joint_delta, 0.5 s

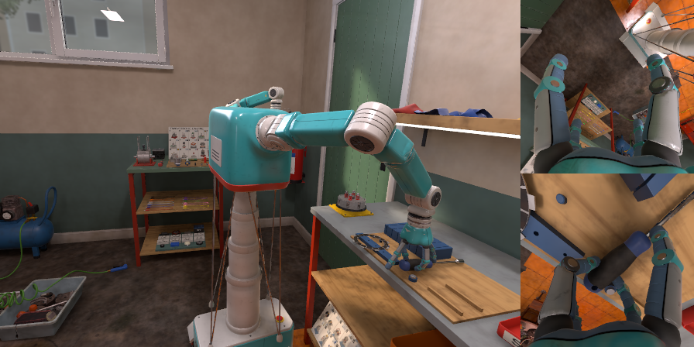R joints 55 97 -92 97 -83 47 -74, 336 -580 34, 3 -1 -100, -13 -99 0, 27, tips 0 -22 124, 76 0 122, 0 18 123, -85 0 118. L joints 52 93 -20 129 -65 106 -34, 299 363 330, 0 0 -100, 0 -100 0, 126, tips 0 73 123, 73 0 123, 0 -73 123, -73 0 123. Torso joints 469. Base. Camera -366 -1096 482, 36 90 -24, 93 -36 3

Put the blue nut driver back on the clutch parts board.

R498487500485508511492486t500499500i502500499m500499500r500500500 L501498499500500501501500 B500500500
